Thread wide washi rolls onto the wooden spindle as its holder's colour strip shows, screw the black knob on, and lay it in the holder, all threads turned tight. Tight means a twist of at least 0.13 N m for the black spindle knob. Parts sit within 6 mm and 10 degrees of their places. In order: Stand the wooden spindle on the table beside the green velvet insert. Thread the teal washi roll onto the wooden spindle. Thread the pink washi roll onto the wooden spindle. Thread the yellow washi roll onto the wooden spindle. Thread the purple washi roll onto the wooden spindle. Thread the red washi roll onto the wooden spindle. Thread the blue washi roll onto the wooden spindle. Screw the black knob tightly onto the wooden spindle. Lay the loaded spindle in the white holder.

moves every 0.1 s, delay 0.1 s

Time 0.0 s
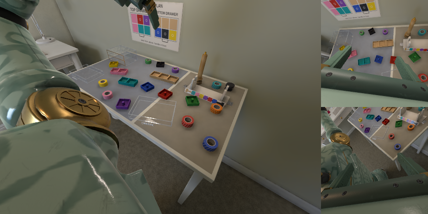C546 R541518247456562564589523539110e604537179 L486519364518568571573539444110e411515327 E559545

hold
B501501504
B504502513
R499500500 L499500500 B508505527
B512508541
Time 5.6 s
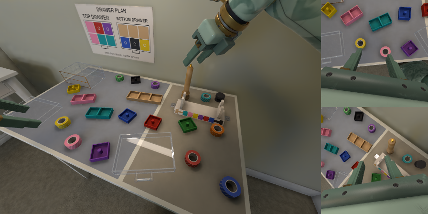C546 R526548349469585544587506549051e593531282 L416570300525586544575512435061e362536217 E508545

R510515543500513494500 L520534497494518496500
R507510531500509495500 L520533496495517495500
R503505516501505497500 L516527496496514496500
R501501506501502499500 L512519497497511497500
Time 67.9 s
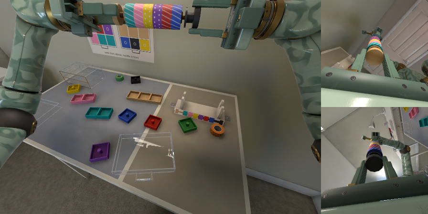C546 R516514331401499516494596473038e598565277 L477515337599498489489461409040e404566294 E508545

R499499499453500507500 L500499500550499495500
R500499499446500509500e500499500 L501500500558498494500
R500499499445500509500 L500499500559498494500
R500499499444500509500 L500499499559498494500
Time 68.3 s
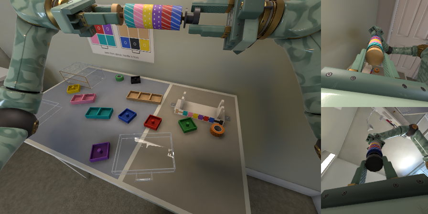C546 R516515331401499516487558419038e599564276 L477516337599498489490531405041e405567295 E508545

R500499499444500510500 L500499499560498494500e505503502
R500499499444500510500 L501499499560498494500
R500499499446501510500 L500499500558499494500
R500499499455501508500 L500499499548499494500
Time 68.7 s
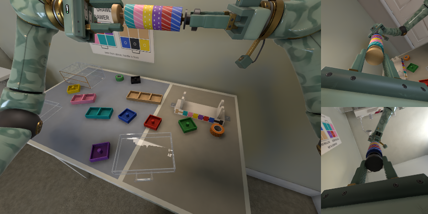C546 R516514331401500516485480403038e600563276 L477516337599499490497592461041e406568295 E508545

R500499499465500507500 L500499499538499496500
R500499500470500506500 L500499499532499497500
R499499499474500505500e514484495 L500499499528500497526
R500499499484501503500 L500499498516500498500
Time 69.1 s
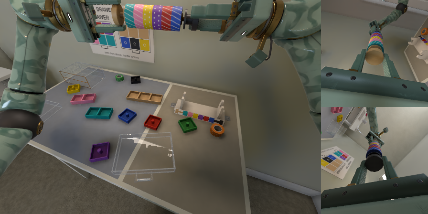C546 R515515331401499516489433426038e603560275 L477515337599498490503599515044e407568295 E508545

hold
R501499499500500501500
R500498500507499500500 L499499500493500501500
R500498499527500496500 L500499499472501503500
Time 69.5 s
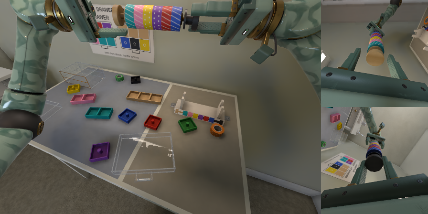C546 R516515331401499517489427433038e605558274 L477515337599498490504597524067e407568295 E508545

R499498499546500493500 L500499499452501505500e500499500
R499499499555500491500 L500500499442501506500
R500499499556501491500 L500500499441501506500
R500499499556501491500 L500499499441501506500
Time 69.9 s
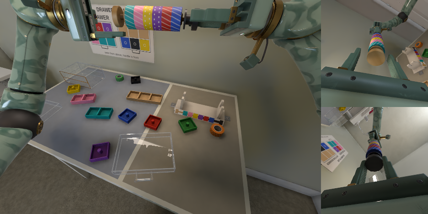C546 R516514331401499516485474405038e603560275 L477515337599498490498594467067e406568295 E508545

R500498499556501491500 L500499499441501506500
R500499499557501491500 L500499499440500506500e499500500
R500499499557500491500 L500500499441500506500
R500499499557500491500 L500499499441501506500
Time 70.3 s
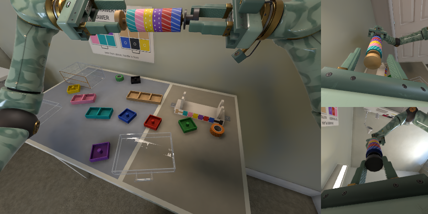C546 R516515331401499516486553416038e602562275 L477515337599498490491536407067e405567295 E508545

R499499499556501491500 L500499499441501506500
R499499499556501491500 L500499499441501506500
R500498499557501491500 L500499499440500506500
R500498499557501491500 L500499499440500506500
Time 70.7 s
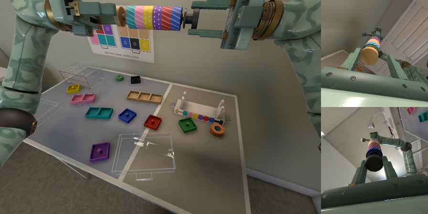C546 R515515331401499516496598481038e600563276 L477515337599499489490453412067e404566294 E508545

R500499499557501491500 L499499499441501506500e498499499
R500499499556501491500 L499499499441501506500
R500499499556501491500 L500499499441501506500
R500498499557500491500 L500499498441501506500
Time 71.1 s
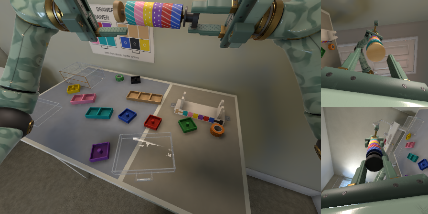C546 R516515331401499516510574566038e599565276 L477515337599499490497401489067e401565293 E508545

R500498499557500491500 L500499499441500506500
R500499499556501491500 L500500499441500506500
R500499499556501491500 L500499499441501506500
R500498499556500491500 L500499499441501506500
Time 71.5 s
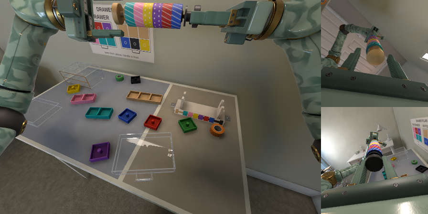C546 R516515331401499516516511598038e598565277 L477515337599498490505420559067e399563293 E508545

R500499499557500491500 L499499499440501506500e496496498
R499499499557501491500 L500499499440501506500
R500499499556501491500 L500500499441501506500
R500499499556501491500 L500500499441501506500
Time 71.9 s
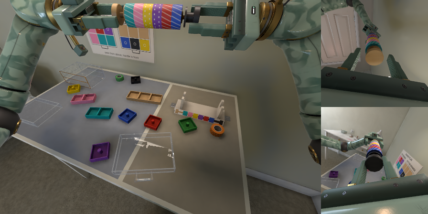C546 R515515331401499516512427567038e597566277 L477516337599499489511504599067e397561292 E508545

R500499499556500491500 L500499499441500506500
R500498499557500491500 L500498499441500506500
R500498499550501492500 L499499499449501505500
R500499499529501495500 L500500499470501503500
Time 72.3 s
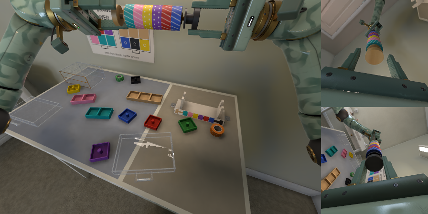C546 R516515331401499516500400494038e597567277 L477516337599499490507578562067e394558291 E508545

R500499499510500499500 L500499499489500501500
hold
hold
L500500499501500500472
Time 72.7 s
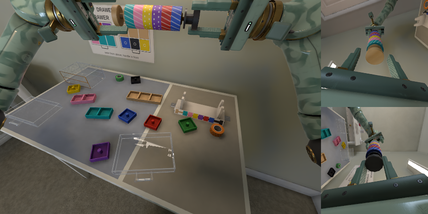C546 R516515331401499516498403477038e597567277 L477515337599499490506588547067e393557290 E508545

hold
hold
hold
R500499499499500501500 L500499499502500500500
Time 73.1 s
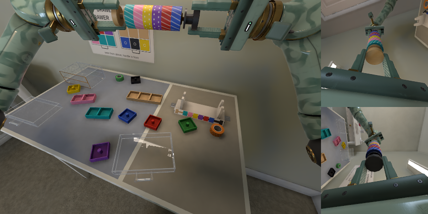C546 R516515331401499516498403478038e597567277 L477516337599499490506588548040e393557290 E508545

R500499499483500503500 L500499499519500498500
R500499499461500507500e499501501 L500499499542500496500e507508503
R500499499448500509500 L500499499556500494500
R500499499446500510500 L500500499558501494500
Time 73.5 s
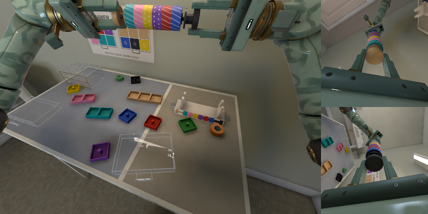C546 R516515331401499516502400504038e597567277 L477515337599498489509570570041e395559291 E508545

R500498499456500508500 L500500499547502496500
R500497499470500506500 L501499499532501497500
R500498499480500505500 L500499499522501498500
R500499499482500504500 L500500499520501498500
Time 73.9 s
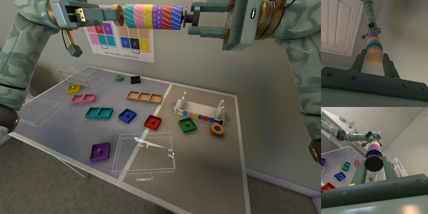C546 R516515331401500516511424564038e597566277 L477515337599499486514507599040e398560293 E508545

R500499499482500504500 L500500499520501498500
R500498499481500504500 L500499498520501497500
R500498499470500506500e498502501 L500499498532501495500
R500499500457500509500 L500499499546500493500
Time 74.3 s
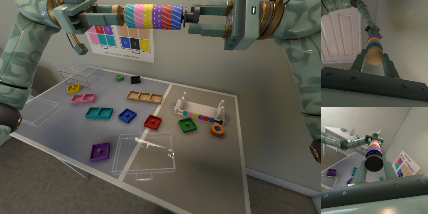C546 R515514331401500516514446583038e597566277 L477515337599499484515477596040e399561294 E508545

R500499500459500508500 L500499499544500494500
R500499499471500506500 L500499498531500496500
R500498499479500504500 L500499498522500497500
R500499499481500504500 L500499499520500497500
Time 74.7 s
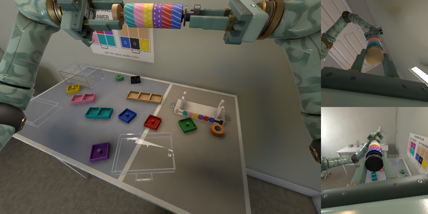C546 R515514331401499516516492598038e598566277 L477515337599500485511432572040e400561294 E508545

R500499499482500503500 L500499499519501497500
R500499499481500504500 L500499499520501497500
R500499499470500505500 L500499499532500495500
R499499499455500508500 L500500499547500493500e507506502
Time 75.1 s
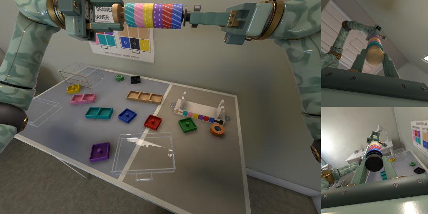C546 R515514331401499516515525596038e598565277 L477515337599500484507411545040e401562294 E508545

R499499499447499509500 L500499498556500491500
R500499499445499509500 L501499499559500491500
R500499499445499509500e500498500 L501499499559500491500
R500499499445500509500 L501499499559500491500
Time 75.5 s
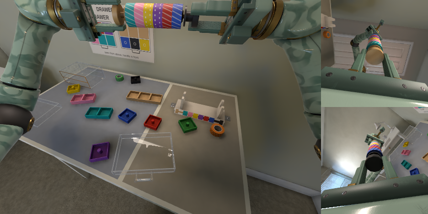C546 R515514331401499516509579561038e599564276 L477515337599500484497402479040e403564295 E508545

R499500499456500507500 L500499499546500492500
R499500499471500505500 L500499499531500495500
R500499499479500504500 L501499499522501496500
R500499499481500503500 L501498498520501496500
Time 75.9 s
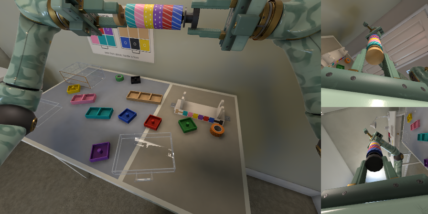C546 R515515331401499516498600499038e600564276 L477516337599500485488441421040e405564295 E508545

R500499499482500503500 L500499498519500496500
R499500499481499503500 L500499498520500497500
R499499500470500505500 L500499499532500495500
R499499499456500507500 L501498499547500492500
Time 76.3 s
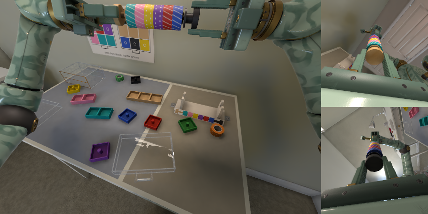C546 R515515331401499516495597475038e600564276 L477516337599500485486463408040e405565295 E508545

R500499499447499509500 L501499499556500491500e507504502
R500500499444499510500 L501499499559500491500
R500499499444500509500e502497500 L501499500559500491500
R499498499444500509500 L500499499559500490500
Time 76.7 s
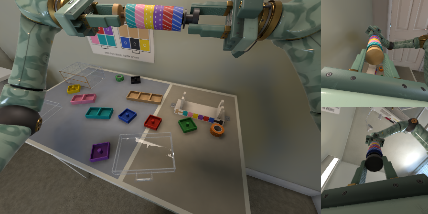C546 R515515331401499516486547413038e602562275 L477516337599500484486546412040e407566296 E508545

R499499499444500510500 L500499499559500490500
R500499500446500510500 L500499499558499491500
R500499500462501507500 L501499499541499493500
L500499499518500497500
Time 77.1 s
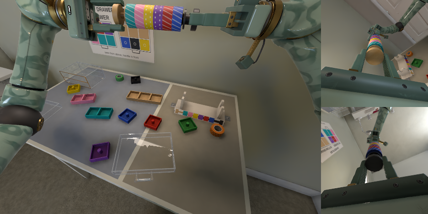C546 R515514331401499515485479403038e603560275 L477516337599500484494594466040e407566296 E508545

R500499500497501501500
R500499500
L500499499500500500526
L500499499
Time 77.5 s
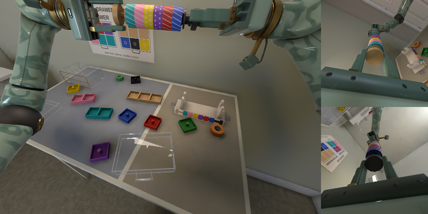C546 R515514331401499515486464408038e603560275 L477516337599500484497598481040e407566296 E508545

hold
hold
R500498498501500500500 L500500499498500500500
R500499499518500498500 L500500499481500502500
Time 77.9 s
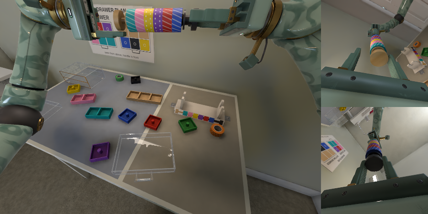C546 R515515331401499516485465408038e603560275 L477515337599500484497598481066e407566296 E508545

R500499499540500494500 L500499499460500506500e501501500
R500499499554500492500 L500499499447500509500
R500498499557501491500 L500499499443500509500
R500498499557501491500 L500499499443500509500
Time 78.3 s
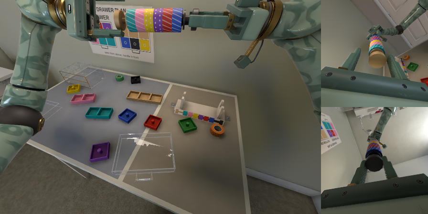C546 R515515331401499516484512402038e602561275 L477516337599500484490578439066e407566296 E508545

R499499499557501491500 L500499499443500509500
R500499499557501491500 L499499499443500509500e498500499
R500499499557501491500 L500499499443500509500
R500499499557501490500 L500499499443500509500
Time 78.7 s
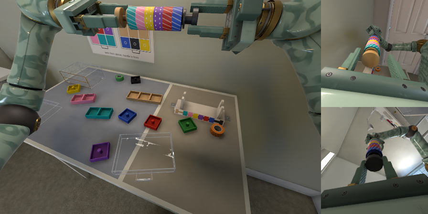C546 R515514331401499516491587451038e600563276 L477516337599500484484496401066e406565296 E508545

R500498499557501491500 L500499499443499509500
R499498498557500491500 L500499499443499509500
R499499499556500491500 L500499499445500509500
R500499499539501494500 L500499499462500506500
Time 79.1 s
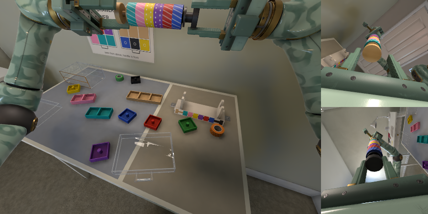C546 R515514331401499516502598521038e599564276 L477515337599500485489430429066e404564295 E508545

R501499499517501498500 L499499499484500502500
L500499498496500500500
L500499499
hold
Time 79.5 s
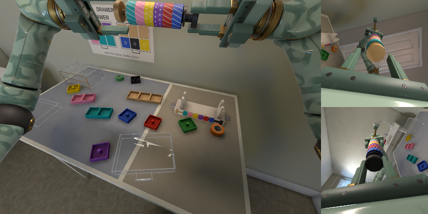C546 R515515331401499516508584553038e599565276 L477515337599499484493410458066e404564295 E508545

hold
L500497502502500500500
L501495506503500500472
L501496505503500500500
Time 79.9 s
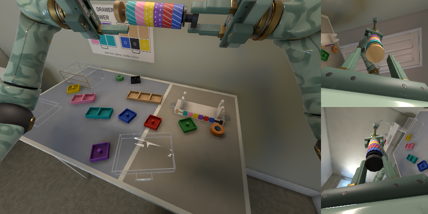C546 R515515331401499516508585553038e599565276 L477515338599500484493411456064e404562296 E508545

L501498502
hold
R499499499499500500500 L500499499502500500500
R499499499482499503500 L500499499518500497500e504503501
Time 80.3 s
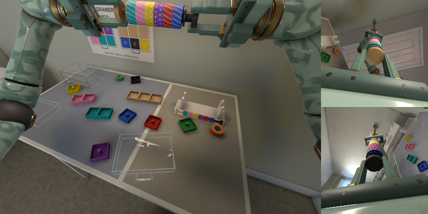C546 R515514331401499517508585553038e599565276 L478514339599500484492411454040e405562296 E508545

R499499499460499507500 L500499499538500494500
R500499499447500510500e501499499 L501499499551501492500
R500499499509500499500 L500499499492500501500
hold
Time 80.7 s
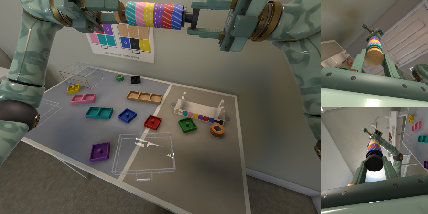C546 R515515331401497516501598520038e599565276 L478514339599499483487432428041e406562297 E508545

L499500499
hold
hold
R500498499488500503500 L500499499512500498500
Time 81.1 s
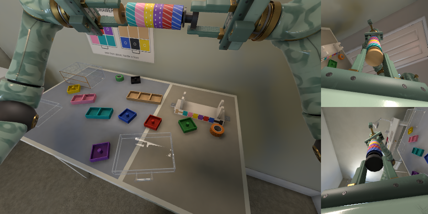C546 R515515332401498516504593536038e598565276 L478515339599499484490421439040e406562297 E508545

R500499499476500505500 L500499499524500496500
R500499499470499506500 L500500499530500496500
R500499499472499505500 L500499499529500496500
R500498499482500503500 L500499499519500497500
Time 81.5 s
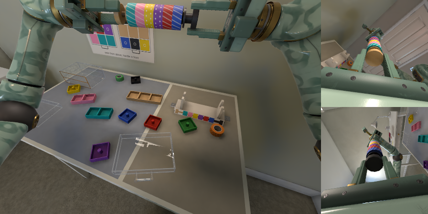C546 R515515332401498516498600500038e599564276 L478515339599500484486449415041e406563297 E508545

L500499499
R500499499498500501500
hold
hold
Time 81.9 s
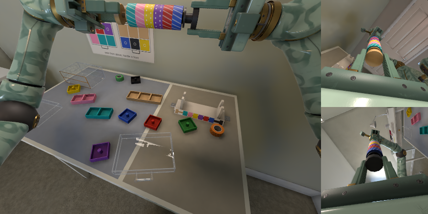C546 R515515332401498516497600494038e599564276 L478515339599499484485455412040e406563297 E508545

hold
hold
L500499498
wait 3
R500499499494500501500 L500499499507500499497
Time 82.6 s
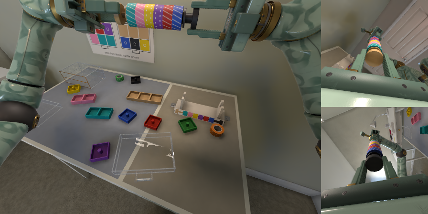C546 R515515331401498516497600494038e599564276 L478515339599500484485455412040e406563297 E508545

R500499499487500502500 L500499499513500498497
R500499499484500503500 L500499499516500497506
R500499499484500503500 L500499499516500498500
R500499499489500502500 L500499499511500499500
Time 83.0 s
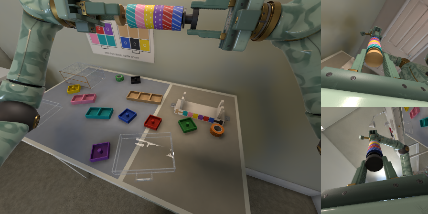C546 R515515331401498516495597478038e600564276 L478514339599499484484470406041e406563297 E508545

R500498499
hold
hold
L500500499501499500526
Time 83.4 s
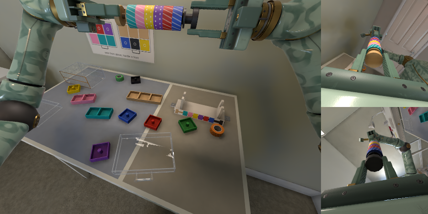C546 R515515331401499516494596472038e600563276 L478514339599500483484475405040e406563297 E508545

hold
hold
L500499499501500500500
R500500499 L501501499504500500500
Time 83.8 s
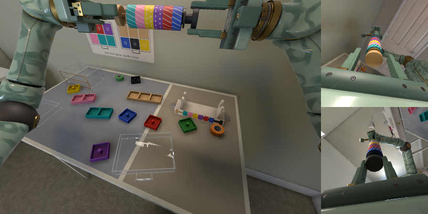C546 R515515331401499516494595471038e600563276 L478515339599500484484476404066e406563297 E508545

R500504499500500498500 L503509498518498502500
R500509499500500494500 L507520498534497506500e496505497
R500514499499500490500 L513530498543495511500
R499519499498500488500 L519535498543494516500
